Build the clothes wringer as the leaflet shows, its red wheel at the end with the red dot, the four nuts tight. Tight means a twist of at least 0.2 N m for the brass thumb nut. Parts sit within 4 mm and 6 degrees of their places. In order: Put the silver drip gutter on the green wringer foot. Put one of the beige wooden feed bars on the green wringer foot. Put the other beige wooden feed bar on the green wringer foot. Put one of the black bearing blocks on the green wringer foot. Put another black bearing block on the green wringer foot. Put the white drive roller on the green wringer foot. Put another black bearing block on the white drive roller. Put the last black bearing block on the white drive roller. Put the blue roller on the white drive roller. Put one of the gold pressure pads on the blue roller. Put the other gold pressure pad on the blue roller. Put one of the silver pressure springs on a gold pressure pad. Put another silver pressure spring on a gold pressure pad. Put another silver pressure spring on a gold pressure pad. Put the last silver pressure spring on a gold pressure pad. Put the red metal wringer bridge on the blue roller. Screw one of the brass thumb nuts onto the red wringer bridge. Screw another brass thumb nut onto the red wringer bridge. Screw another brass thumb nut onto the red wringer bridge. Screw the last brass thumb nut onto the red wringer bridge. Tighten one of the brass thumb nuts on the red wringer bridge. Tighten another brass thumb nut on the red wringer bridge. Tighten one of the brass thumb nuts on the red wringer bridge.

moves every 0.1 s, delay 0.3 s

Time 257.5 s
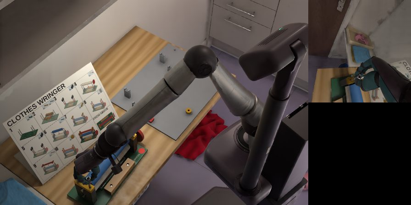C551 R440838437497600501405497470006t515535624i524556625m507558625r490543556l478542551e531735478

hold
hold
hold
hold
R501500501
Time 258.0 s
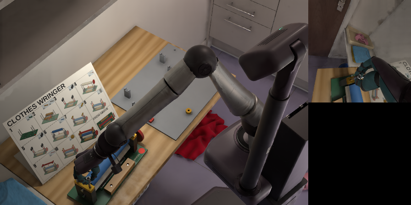C551 R440838437497600501405498470006t515535624i524556625m507558625r490543556l478542551e531735478

R501499501
R501499501500500499500
R501499500501500497500
hold
R500500501
R500501501
R500501500
hold
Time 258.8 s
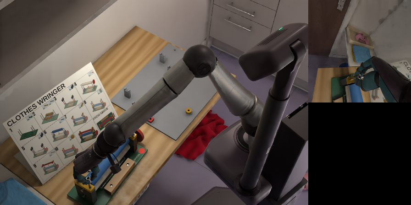C551 R440838437499600501405500470006t515535624i524556625m507558625r490543556l478542551e531735479

R501501499
R501501498
R502501498
R503500499t505520493
hold
R503499501
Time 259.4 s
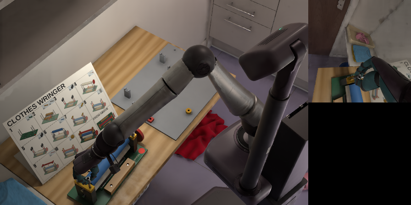C551 R439839437500600501405501470006t515535624i524556625m507557625r490543556l478542551e530736479

hold
R503500501
R502500502
hold
R501500502
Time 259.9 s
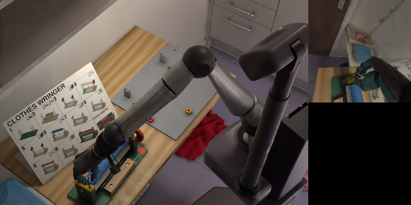C551 R440839437500600501405500470006t516535624i524556625m507557625r490543556l478542551e530735479

R501500501
R501502500t503519493i497486494
hold
hold
Rt502516495i496488495m499493497
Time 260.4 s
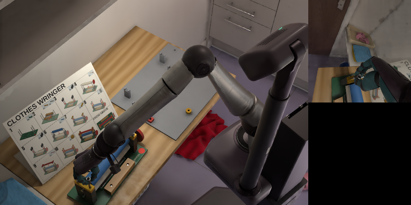C551 R440839437500600501405500470006t516535624i524556625m507557625r490543556l478542551e530735479

hold
hold
Rt503519493m500492496
R502502500t503520493i497487495
R502511500i497487494
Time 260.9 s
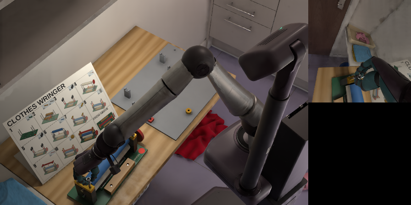C551 R439840437500600501405500470007t516535625i524556625m506557625r490543556l478542551e530736479

R502520499
R502524499
R502521499
R502513499
hold
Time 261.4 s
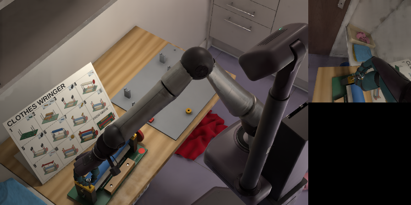C551 R440842437500600501405500470007t516535625i523557625m506557625r490543556l478542551e529737478

hold
hold
Rt502519493i498487495
Rt501509497i499494498m500496498
Rt500499500i500501500m500501500
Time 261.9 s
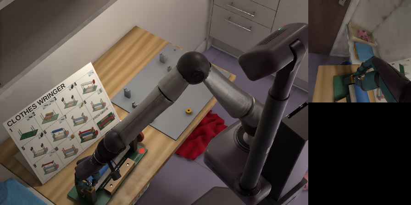C551 R440848437500600501405500470007t516535625i523557625m506557625r490543556l478542551e527739475

Rt500498500i500502500m500502500
Rt500496500i500504500m500504500
R501500500t500495500i500505500m500506500r500498502l500499502
Rt500497500i500505500m500506500r500497504l500499503
Ri500503500m500503500r500498507l501498506
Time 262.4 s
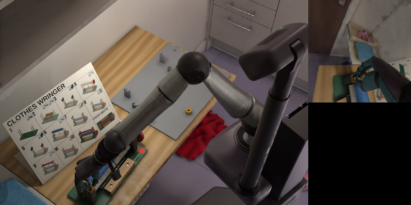C551 R440848437500600501405500470011t515533625i523559625m506559625r490543556l478542551e527739475

Rl500499504
R501490500m500499500r500499503l500500503
R502478501r500500502l500500502
R502461504500501500500t500501500r500500502
R504447509500503500500r500500502
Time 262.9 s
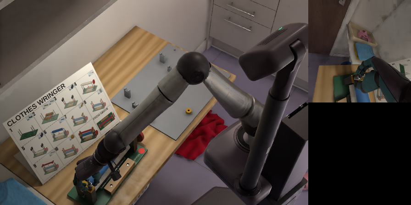C551 R440848437500600501405500470020t515529625i523564625m506565625r490540563l478540556e526739475

R506441519500506500500r500500502l501500501
R510442531500508500500
R514453546500510499500
R516467557500511499500l500499501
R518483565500511500500
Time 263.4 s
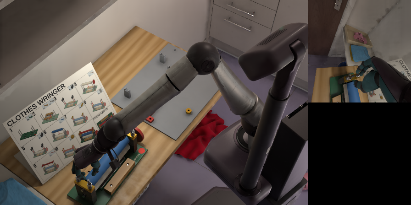C551 R440831440500600502403500474019t516530625i523564625m506564625r490540566l479540558e534733480

R519497568500512500500
R520507569500512500500
R521513569500512500500
R523516568500512500500
R524516568500513500500
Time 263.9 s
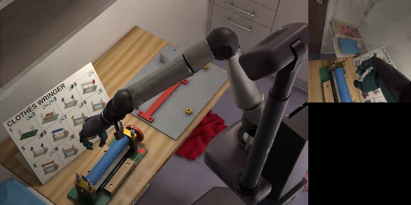C551 R447822464500600501401500489019t515530625i523564625m506564625r490540566l479539560e547725487

R526517567500513500500
R528517566500513500500
R531518565500513500500
R534518564500513500500
R536518562500513500500
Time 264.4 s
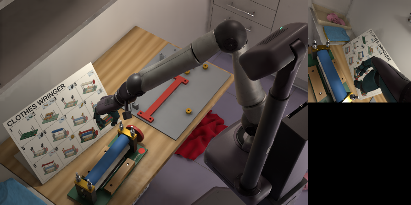C551 R455828491500600501400500506019t515530625i523564625m506564625r490540566l479539560e554724493

R538517561500513500500
R540517559500513500500
R543517558500513500500
R545517556500513500500
R547518555500513500500
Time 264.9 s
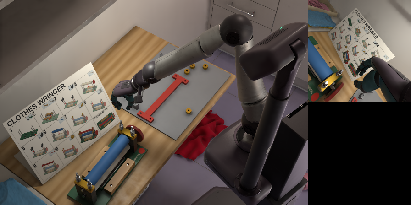C551 R469836517500600500403500524019t515530625i523564625m506564625r490540566l479539560e559724500

R548519553500512500500
R548520553500512500500
R547523551500512500500
R546528549500512500500
R542534545501511500500
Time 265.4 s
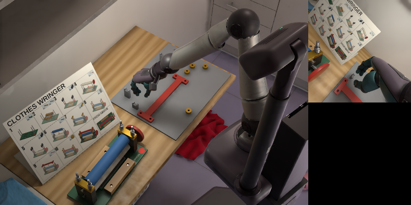C551 R486843539500600500409500541019t515530625i523564625m506564625r490540566l479539560e565725507

R538540539501510500500
R529543530501508500500
R521543522500507500500e479523524
R513538513
R508531507
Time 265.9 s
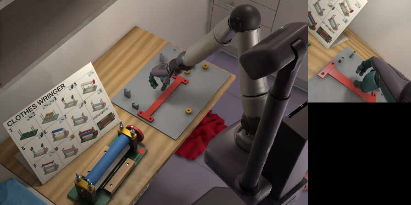C551 R503856558500600500416500555019t515530625i523564625m506564625r490540566l479539560e569730518

R504521502
R502513500
R501506500
hold
hold
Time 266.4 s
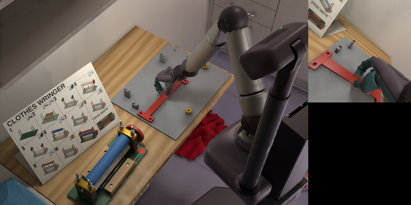C551 R507870563500600499419501559019t515530625i523564625m506564625r490540566l479539560e562738527

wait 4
R500500499
hold
hold
hold
Rt500493500i501506500m500507500
Rt500490500i501510500m500510500
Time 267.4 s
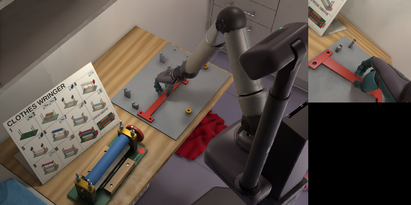C551 R507871563500600500419501559019t515530625i523564625m506564625r490540566l479539560e560739527

Ri500508500
hold
hold
hold
R501501499
R501507499
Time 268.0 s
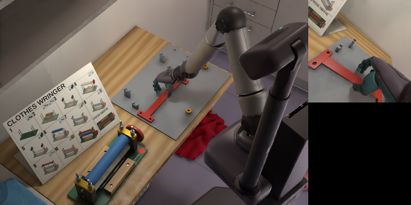C551 R507871563500600500419500559038t515520625i523573625m506574625r490540566l479539560e560739527

R501515499
R501519500
R501518500
R501512500
hold
hold
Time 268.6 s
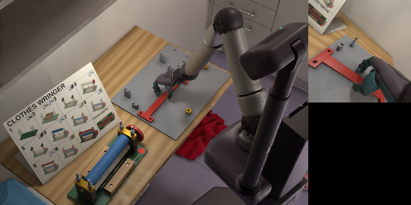C551 R507875563500600500419501559038t515520625i523573625m506574625r490540566l479539560e558741529

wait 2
Rt500503500i500499500m500499500
Rt500507500i500489500m500489500
hold
Rt500506500i500494500m500495500
Rt500503499
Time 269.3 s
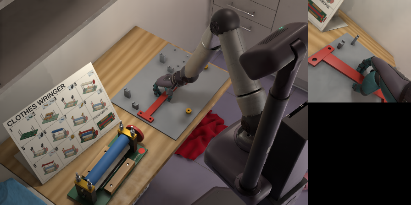C551 R507878563500600500419500559038t515520625i523573625m506574625r490540566l479539560e556744531

Rt501520494i499491497m500492496r500500498l500500498
Rt503534487i498483494m499484493r500500497l501500497
Rt505542480i497478491m499479490r500500497
Rr500500497l501501497
R501499499i497477491r500500497
Rr500500497l500500498
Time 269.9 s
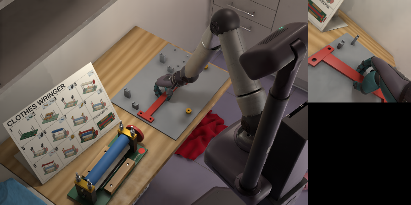C551 R507878563500600500419500559025t515526624i524566626m506566625r490540565l478539559e556744531

R501491499t504538482i497479492m499480491r500500497l500500498
R500479499t504537484i496480493m499481492l500500498
R499461499t504535485i496481493m498482492r500501497l500501498
R498445497t504534486i497482494m497482492l500501498
R497434493t504532488m498483493
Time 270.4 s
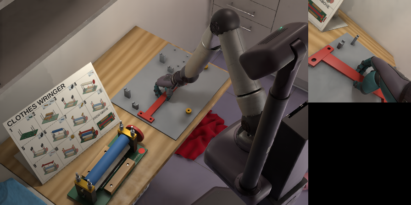C551 R508878563500600499419501559023t516527624i525566625m507566625r490540560l479540554e556743530

R495430489t504531488i498483494m499484493r499501499l500501499
R491430483t504530488
R487432477501499500500t503530489i497484495m500485494r500501499
R482437468r500501499
R478444460500499500500t503533487i497482494m499484493
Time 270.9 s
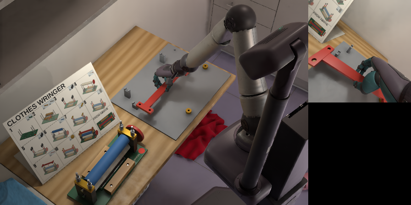C551 R506857561500600500419500559024t515527624i524566625m506566625r490541557l478541551e568731520

R473455451
R469466445499498500500
R466478441
R465487439m500483493r500501499
R465493437500499500500
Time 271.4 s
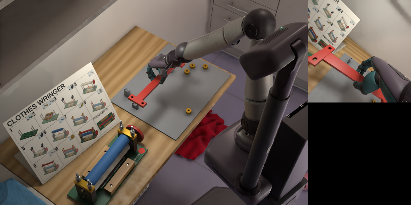C551 R499833548500600500419500558024t515527624i523566626m505566625r490542556l478541551e576720500

R464496436
R464497436500499501500
R464497436500499501500
R464497437
R464497437500499500500
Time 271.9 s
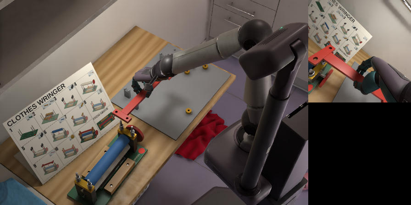C551 R484828524501600500417501556024t515527624i523566625m505566625r490543556l478541551e570717486

R465498437500499500500
R465498436e474507489
R466498438500499501500
R467498440500499501500
R470500446
